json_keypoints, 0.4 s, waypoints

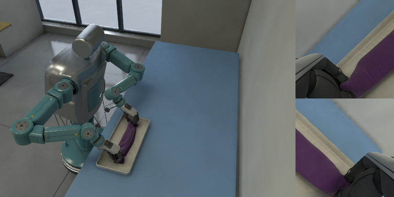R 480 -405 24, 7 0 -100, 100 1 7, 1, tips 13 37 124, 21 52 126, 4 54 124. L 473 -147 25, 7 0 -100, -100 -1 -7, 0, tips 14 -38 123, 22 -53 126, 4 -51 124. Base. Camera 859 -1042 1060, -23 72 -66, 95 31 0
{"right": {"points": [471.7, -405.4, 143.3, 469.2, -405.3, 22.9, 489.9, -405.1, 24.2], "thumb": [13.2, 37.1, 124.1], "index": [21.3, 52.0, 126.1], "middle": [4.2, 53.8, 124.4]}, "left": {"points": [464.7, -147.0, 144.7, 463.4, -147.5, 24.3, 483.4, -147.3, 25.8], "thumb": [13.9, -38.3, 123.3], "index": [21.6, -53.3, 125.5], "middle": [4.1, -50.8, 124.1]}, "base": [0.0, 0.0, 0.000]}

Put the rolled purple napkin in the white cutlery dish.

{"right": {"points": [471.6, -405.2, 145.4, 458.4, -405.4, 24.2, 501.0, -405.0, 27.1], "thumb": [15.2, 28.2, 124.0], "index": [21.2, 65.9, 124.8], "middle": [4.2, 66.2, 125.4]}, "left": {"points": [465.6, -147.3, 145.6, 452.9, -147.2, 24.5, 495.0, -146.8, 27.4], "thumb": [15.6, -27.3, 124.5], "index": [21.1, -65.4, 125.2], "middle": [3.5, -65.3, 125.7]}, "base": [0.1, -0.1, 0.000]}
